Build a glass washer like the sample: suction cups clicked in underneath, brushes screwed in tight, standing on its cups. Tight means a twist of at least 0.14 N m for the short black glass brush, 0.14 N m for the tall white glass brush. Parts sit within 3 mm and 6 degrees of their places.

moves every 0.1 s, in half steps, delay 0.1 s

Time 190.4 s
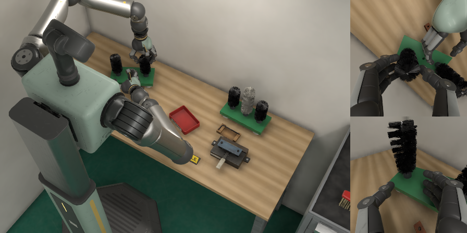C554 R423907600457538582589499547063t500459645i523540646m500540647r477540646e492875474 L449887608500600499401500484046t500530644i523473646m500466647r477473646e381784605

L502496499503608500500t500489498i500504500
L502498499500608500500m500512498r500503500e514472489
L502498499500608500500t500488497
L499498498501606502500e511492494
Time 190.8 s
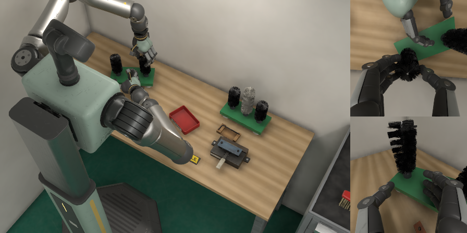C554 R423907600457538582589499547063t500459645i523540646m500540647r477540646e492875474 L449887609500600499421501561046t500530645i523475646m500467647r477475646e383778603

Rr500500501 L499498498501608502500e503506500
L499498498500608500500
L499498498500608500500e503504500
L499498498501608502500e503506500
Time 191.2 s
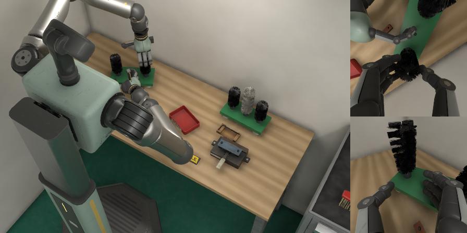C554 R423907600457538582589499546063t500459645i523540646m500540647r477539647e492875474 L449887609501600499490501599046t500530645i523475646m500467647r477475646e384776602

L499498498501608502500e503506500
Rr500501500 L499498498501608502500
L499498498502606499500e506498498
L497498497502606499500e501506502
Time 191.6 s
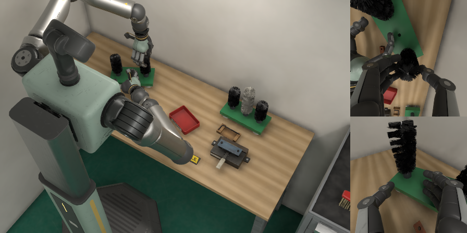C554 R423907600457538582589499546063t500459645i523540646m500540647r477540647e492876474 L450887608500600499565501576046t500530645i523475646m500467647r477476646e385776602

L496498498501608502500e503504500
L496498498501608502500e501506502
L497498500500610500500
L497498500500608500500e502500499
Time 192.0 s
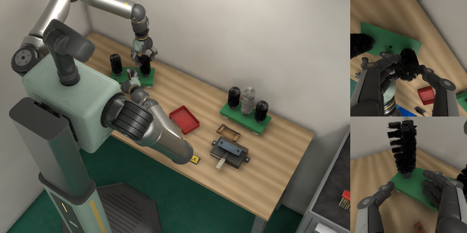C554 R423907600457538582588499547063t500459645i523540646m500540647r477540646e492875474 L450887608500600499600500506046t500530645i523475646m500467647r477476646e385777602

L496498498503608500500e502500499
L497498500502608499500e498502501
Rr500501501 L497498500500604500500e497504503
L497498500500592500500e503504500
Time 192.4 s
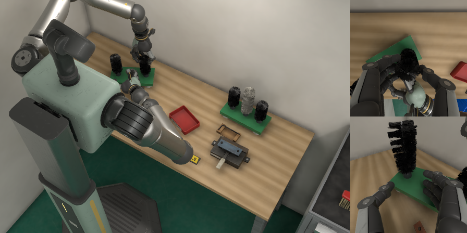C554 R423907600457538582588499547063t500459645i523540646m500540647r477540646e492876474 L450887608500600499573499432046t500530645i523475646m500467647r477476646e385776602

L497498500501576502500
L498498501500560500500
L497498500500546500500
Rr500502500 L496498501502528499500
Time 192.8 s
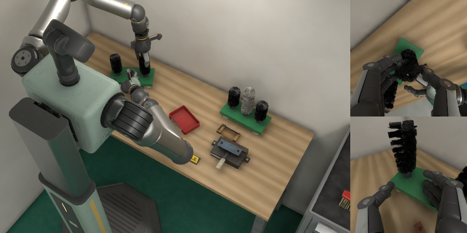C554 R423907600457538582588499547063t500459645i523540646m500540647r477539647e492875474 L449888608500600499530499405046t500531645i523476646m500467647r477476646e385775601

Lm500511498r500500499
L500498503500502500500
hold
hold
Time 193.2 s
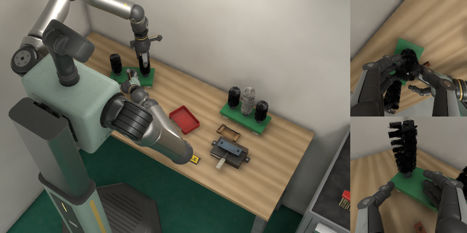C554 R423907600457538582588499547063t500459645i523540646m500540647r477540647e492875474 L449887608500600499522499402046t500531645i523476646m500467647r477476645e385774601

R502502496t500498500i500502501m500501500r500503500 Lt500491498m500508499
R502494496m500502500r500504500 L498500501t500497500i500501500m500503500
R500488497i500502500r500504500e509494505 Lt500501500i500499500m500499500
R501480494r500502500 L500498500r500499500
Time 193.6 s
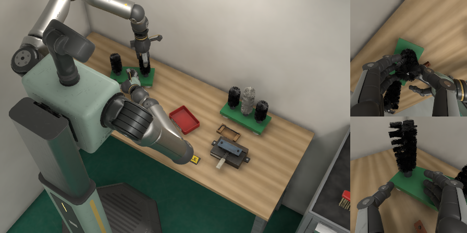C554 R423907600457539582588500547066t500458645i523541647m500541647r477542647e492875474 L449888608500600499522499402047t500531645i523476646m500467647r477475645e385774601

R506476476499498498500r500499500 L499496498t500501500i500498500m500499500
R514474454497494497500 L499494498m500499500r500498500
R521476425492482494500 L500488497t500503500i500496500m500497500r500496500
R523484403488472489500 L500480497t500507500i500491501m500494500r500491501
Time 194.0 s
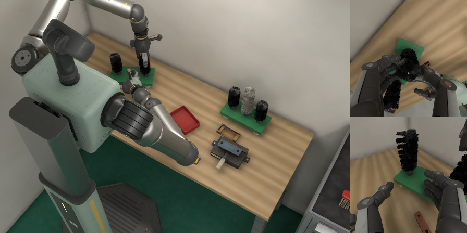C554 R425902593455541579587499550067t500457645i523542647m500542647r477542647e497873471 L449887608500600499522499402050t500533645i523474646m500466647r477474645e385774601

R521494394487468487500e574448464 L499476498t500510499i500487500m500491499r500488501
R516502394485468489500e567448468 L499474498t500507500m500494500r500490501
R516506391485468489500e558448467 L497464497m500498500
R514508392487468487500 L497456497t500501500i500497500m500501500r500497500
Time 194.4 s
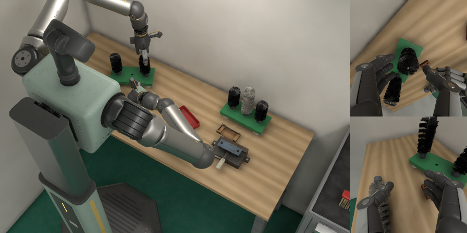C554 R430901570443553563573498568067t500457645i523542647m500542647r477542647e512863462 L449882608500600500522500402065t500541645i523462646m500458647r477463646e384771601

R515508389487470487500 L499452498m500502500r500498500
R514508392487472490500 L497456497
R512504417489480493500 L497474497
R507502445495486497500
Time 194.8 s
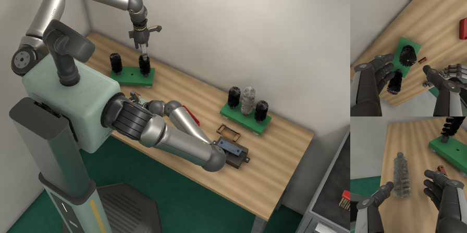C554 R433903547437562546558499582067t500457645i523542647m500542647r477542647e521854453 L449872608500600500522500402065t500541645i523460646m500459647r477461646e382766599

R501500473
R498500491499498498500
L497500500
hold
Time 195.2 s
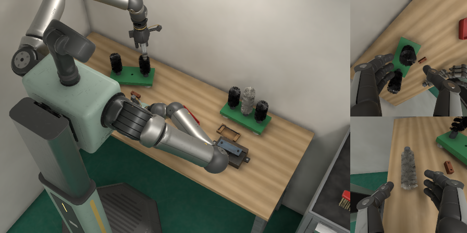C554 R434903542436564542555500584067t500457645i523542647m500542647r477542647e523850450 L449872608500600500522500402064t500541645i523460646m500459647r477460646e382765599

hold
hold
L497498500
R497500500
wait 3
R490512498500502500500
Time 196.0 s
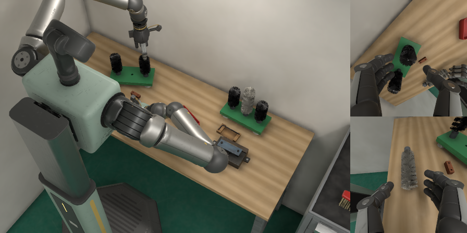C554 R434903542436564542555500584067t500457645i523542647m500542647r477542647e523851450 L449872608500600500522500402064t500542645i523460646m500459647r477460646e382765599

R483526498500506500500
R481534503
R484534506
R485532507
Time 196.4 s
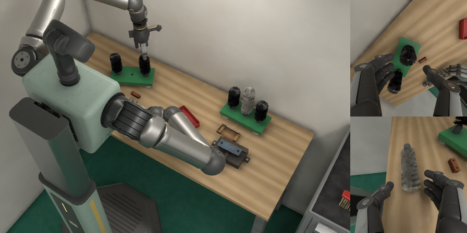C554 R431909543437564544557500582067t500457645i523542647m500542647r477542647e520854450 L449872608500600500522500402064t500542645i523460646m500459647r477460646e382765599

R488530507
R491524505
R493516504
hold
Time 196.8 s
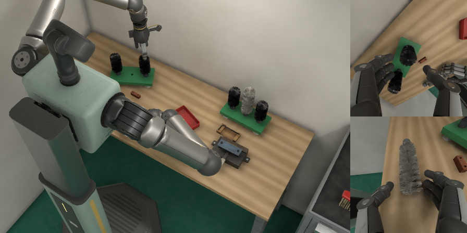C554 R429915544437564544557500582067t500457645i523542647m500542647r477542647e517858451 L449872608500600500522500402064t500542645i523460646m500459647r477460646e382765599

hold
R499498498
hold
Rt500502500i500498500m500498500r500498500 L495498497499498498500
Rt500505500i500495500m500495500r500495500 L487492487494482499500
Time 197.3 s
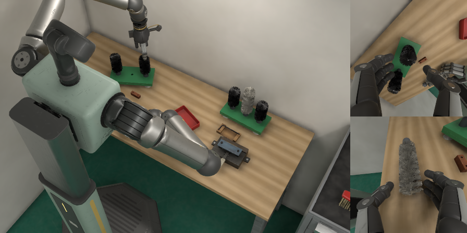C554 R429916544437564544557500582067t500457645i523542647m500542647r477542647e517858451 L449872608500600499522499402064t500541645i523460646m500459647r477460646e382765599

Rt500508500i500491500m500491500r500492500 L478486479489464499500
Rt500511500i500489500m500489500r500490500 L470482470482444500500
Rt500512500i500488500m500489500r500489500 L465482467476430502500
Rt500503500i500499500m500498500r500498500 L463484468474422506500
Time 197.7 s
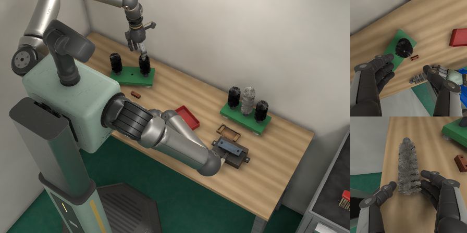C554 R429916544437564544557500582050t500465645i523533647m500533647r477533647e517858451 L445869603502599489552490415064t500542645i523460646m500459647r477460646e375766602

Rt500509498i500497499m500495499r500496499 L465486474472420507500
Rt500516495i500494498m500490497r500493498 L469488479472420510500
R500496500t500521494i500490498m500487497r500490498 L472494482472420513500
R499474506t500519494m500486497r500491498 L476498486470422514500
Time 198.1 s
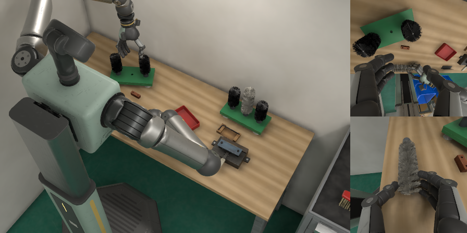C554 R429916544437564544557500582045t500470645i523527645m500533647r477530646e517858451 L438866598507596472591483463064t500542645i523460646m500459647r477460646e363773606

R500448513502496499500t500521493i500492498m500482496r500488497e517484527 L477500491467422517500
R500432528513480484500t500520494i500493499e523476559 L478504495467422520500
R502428543526462468500 L479508499467424522500
R503428554534450459500 L481510505466424525500
